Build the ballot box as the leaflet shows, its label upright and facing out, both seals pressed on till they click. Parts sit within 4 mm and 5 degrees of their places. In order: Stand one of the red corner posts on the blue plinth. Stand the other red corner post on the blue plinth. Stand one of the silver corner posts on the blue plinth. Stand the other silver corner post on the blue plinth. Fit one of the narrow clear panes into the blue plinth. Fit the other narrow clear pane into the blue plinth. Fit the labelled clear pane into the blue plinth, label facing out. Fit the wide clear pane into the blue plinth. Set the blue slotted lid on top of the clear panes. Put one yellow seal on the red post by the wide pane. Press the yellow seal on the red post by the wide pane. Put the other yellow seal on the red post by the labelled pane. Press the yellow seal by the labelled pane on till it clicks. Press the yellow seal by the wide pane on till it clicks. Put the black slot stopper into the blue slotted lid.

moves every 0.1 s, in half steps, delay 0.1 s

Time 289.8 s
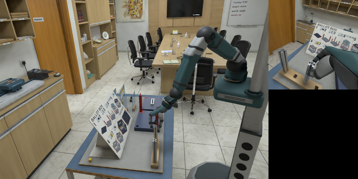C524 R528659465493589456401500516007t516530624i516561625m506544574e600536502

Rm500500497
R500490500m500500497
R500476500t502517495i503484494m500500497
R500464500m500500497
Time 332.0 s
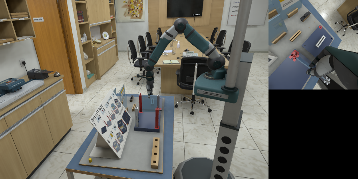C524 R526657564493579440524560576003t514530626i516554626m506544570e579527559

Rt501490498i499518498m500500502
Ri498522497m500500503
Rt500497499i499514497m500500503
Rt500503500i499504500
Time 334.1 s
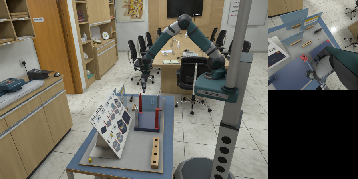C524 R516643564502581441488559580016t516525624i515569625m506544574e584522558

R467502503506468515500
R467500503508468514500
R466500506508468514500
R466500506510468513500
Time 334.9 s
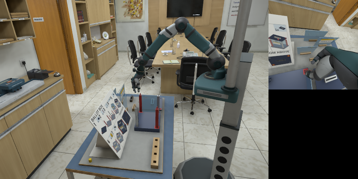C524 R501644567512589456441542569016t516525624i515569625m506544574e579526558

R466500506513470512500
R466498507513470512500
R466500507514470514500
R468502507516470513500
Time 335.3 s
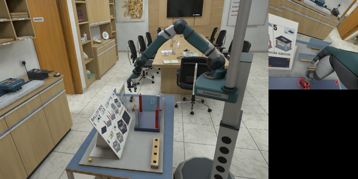C524 R494644569512594468423529556016t516525624i515569625m506544574e577528558

R466500507516470513500
R464502508518470512500
R466504507518470512500
R465506510518472512500
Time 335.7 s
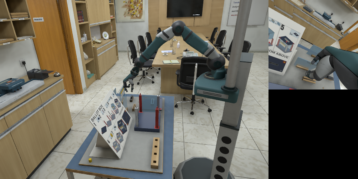C524 R486645571509598483410515540016t516525624i515569625m506544574e575531558

R467510509520472511500
R467516509520474511500
R471522508517478510500
R481528506511484506500
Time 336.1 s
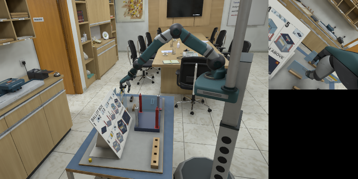C524 R479647574503600498403504522016t516525624i515569625m506544574e571535558

R491530504508492503500
R496520502503496503500
hold
hold
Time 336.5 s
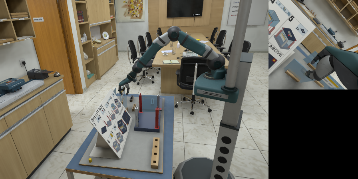C524 R477653574501600503401500516016t516525624i515569625m506544574e568539559

hold
hold
R500514500
R500530500
R498540501
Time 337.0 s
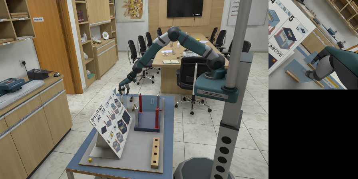C524 R477653574501600503401500516016t516525624i515569625m506544574e568540559

R499544503
R501538502
R500528500
R500514500
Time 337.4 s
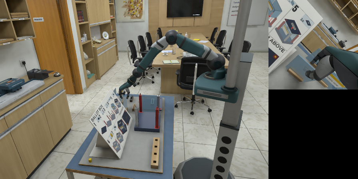C524 R477662575501600503401500516016t516525624i515569625m506544574e565545560

hold
hold
hold
Rt500505500i500496500
hold
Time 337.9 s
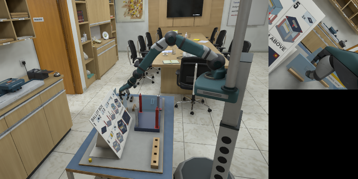C524 R477664575501600503401500516016t516525624i515569625m506544574e564547560

Rt500505500i500495500
Rt500504500i500495500
Rt499504500i500495500
Rt499504500i500495500
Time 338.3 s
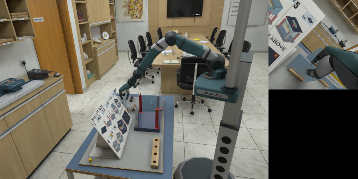C524 R477664575501600503401500516007t516531624i515563625m506544574e564547560

Rt500504500i501495500
Rt500505500i501495500
Rt500505500i501495500
Rt500505500i500495500
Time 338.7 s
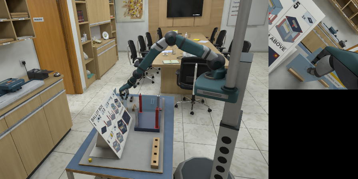C524 R477664575501600503401500516000t515536625i516557626m506544574e564547560

Rt500505500i500495500
Rt500502500i500497500
Rt500504498i501495498m500500499
Rt501508496i502491496m500500497
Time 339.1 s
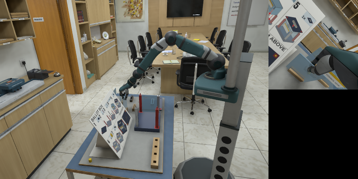C524 R477664575501600503401500516000t515539625i516554626m506544574e564547560

Rt501511496i502490496
Rm500500497
R500486500m500500497
R500466500m500500497
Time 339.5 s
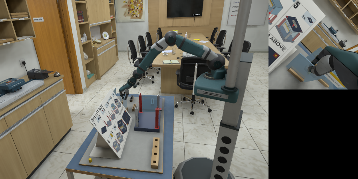C524 R477664575501600503401500516000t515540624i517553626m506544571e564547560

R500452500m500500497
R500454500
R500468500m500500497
R500484500
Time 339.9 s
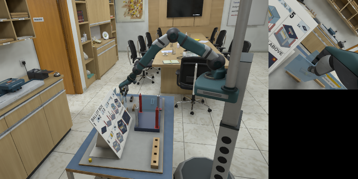C524 R477655575500600503401500516000t515540624i517553626m506544567e567541559

Ri501490496m500500497
hold
Rm500501498
R500490500t501507497i501492497m500501498
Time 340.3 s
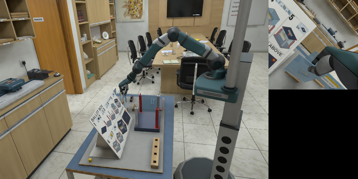C524 R477654575501600503401500516000t515540624i516553625m506544564e568540559

R500472500t501505498i501494498
R500446500i501495498m500500501
R500420500t501504499i500496499m500499502
R500402500t501503499i500497499m500499503
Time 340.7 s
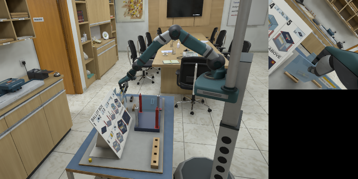C524 R476646575501600503401500516000t515539624i516553625m506545564e570537559

R500396500m500499503
R503396497497504499500
R509400490492510497500m500500502
R515418483485516495500i500497499m500500502
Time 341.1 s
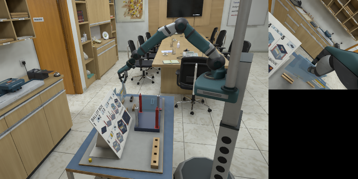C524 R477624574501600501402500518000t515539624i516553626m506544567e578527557

R518446475481522495500t501503499m500500502
R521468472478526494500i500498499
R523480471477528492500t501502500m500500501
R523486471477528492500
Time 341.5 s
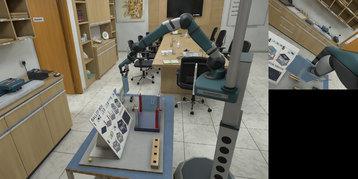C524 R481613568503599487406508534000t515539624i516554625m506544569e585520554

R523488471480528493500m500500501
R523492471480528493500t501503499
R523494471482528492500
R522496474482528492500
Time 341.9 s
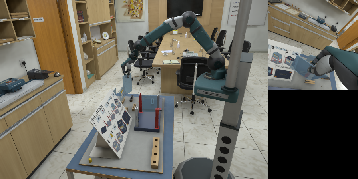C524 R486611561504596471416519551000t515539624i516554625m506544570e588517553

R522496474482530492500
R522498474482530492500
R522498476484530492500
R523500477484530492500
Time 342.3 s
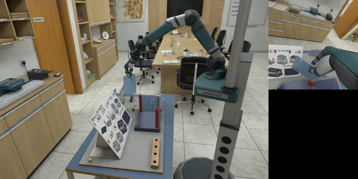C524 R491610555501591458430531565000t515539624i516554625m506544570e591515551

R521500478485530491500
R521500478485530491500
R521500478485530491500
R521500478487530490500
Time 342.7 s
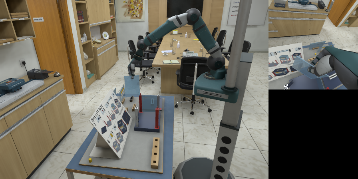C524 R495610550496585448449543575000t515539624i516554625m506544570e593514549

R522500480487532490500
R523500482487532490500
R523500482490532491500
R523500482490532491500
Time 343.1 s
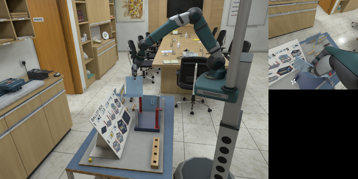C524 R500610546488581442471553580000t515539624i516554625m506544570e596512548

R523500482490532491500
R524500484491532489500
R524500486491532489500
R526500485494532490500
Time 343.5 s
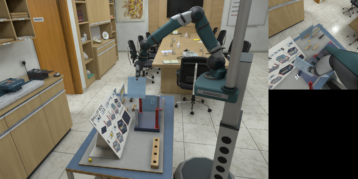C524 R504610542480578441495560580000t515539624i516554625m506544570e598511546

R527502482494530490500
R532508474496526484500
R538516461497516477500
R541520453499506477500
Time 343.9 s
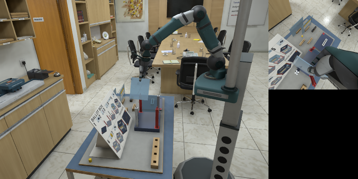C524 R511611538475578442517562576000t515538624i516554625m506544570e600510545

R539522454501498476500
R534520462502494480500
R524514473500494485500
R515508483501496491500
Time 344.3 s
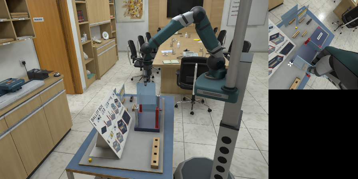C524 R519616528488581443526558577000t515538624i516554625m506544570e598511542

R507502495500498496500
R503500501
hold
hold
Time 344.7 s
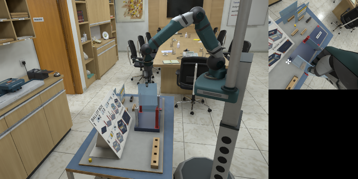C524 R520617527491581443527557577000t515538624i516554625m506544570e597512541

hold
R499500498499498503500
R497502497499498507500
R497506497499498509500
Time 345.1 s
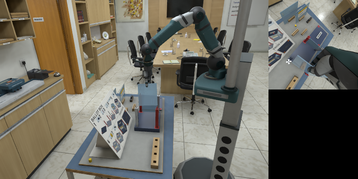C524 R520617527490581442525558578000t515538624i516554625m506544570e597512541

R497510497499496507500
R499514498500498504500
R500514500
R500508500
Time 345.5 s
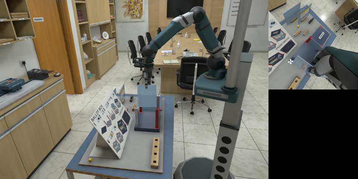C524 R519619526488580442522559578000t515538624i516554625m506544570e597511540

hold
hold
hold
hold
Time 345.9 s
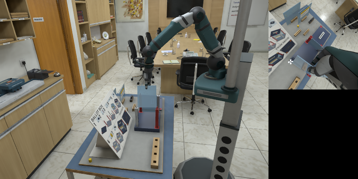C524 R519620526488580442522559578000t515538624i516554625m506544570e597512540

hold
R502500499499500503500
hold
hold
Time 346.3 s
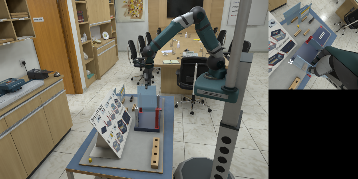C524 R520620526487580442521560578000t515538624i516554625m506544570e597511540

Rt500503499
hold
R500502500
R500506500
